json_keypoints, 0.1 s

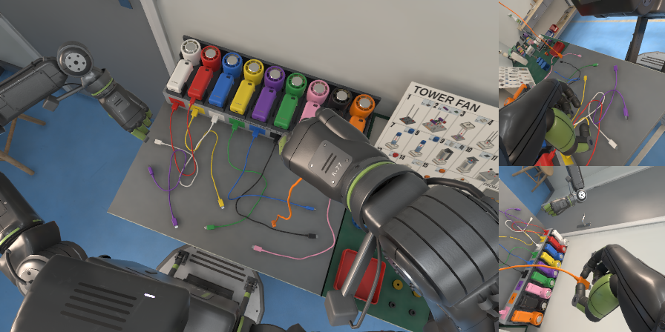R 345 -169 545, 52 -10 -85, 21 98 1, 2, tips 18 35 107, 18 58 108, 7 45 63, -10 43 56, -22 42 51. L 395 255 183, 3 -3 -100, 36 93 -1, 17, tips 17 -24 106, 17 -69 107, 6 -44 74, -10 -40 66, -21 -39 59. Base. Camera 167 -133 951, 30 10 -95, 35 -94 1
{"right": {"points": [282.4, -157.2, 646.5, 342.6, -180.2, 544.7, 347.3, -158.7, 545.0], "thumb": [18.1, 34.6, 106.6], "index": [18.4, 58.3, 107.6], "middle": [6.5, 45.0, 62.6], "ring": [-10.0, 42.8, 56.0], "little": [-21.8, 41.6, 51.2]}, "left": {"points": [391.5, 258.3, 303.4, 402.1, 272.4, 183.2, 388.5, 237.8, 183.7], "thumb": [16.7, -24.4, 105.9], "index": [17.1, -69.3, 106.8], "middle": [6.2, -43.6, 73.8], "ring": [-10.0, -40.0, 65.9], "little": [-21.4, -39.0, 59.4]}, "base": [0.0, 0.0, 0.000]}

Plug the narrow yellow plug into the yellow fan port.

{"right": {"points": [282.2, -157.1, 646.8, 342.6, -179.4, 545.0, 346.9, -159.3, 545.3], "thumb": [19.4, 45.8, 101.5], "index": [20.2, 46.8, 100.7], "middle": [6.5, 44.3, 62.7], "ring": [-10.1, 43.0, 55.8], "little": [-21.1, 40.8, 51.8]}, "left": {"points": [377.4, 228.1, 288.3, 391.3, 237.0, 168.2, 371.6, 209.4, 168.7], "thumb": [16.7, -27.4, 104.9], "index": [17.1, -65.3, 105.8], "middle": [6.2, -43.6, 72.8], "ring": [-10.0, -40.0, 64.9], "little": [-21.4, -39.0, 58.4]}, "base": [0.1, 0.0, 0.000]}
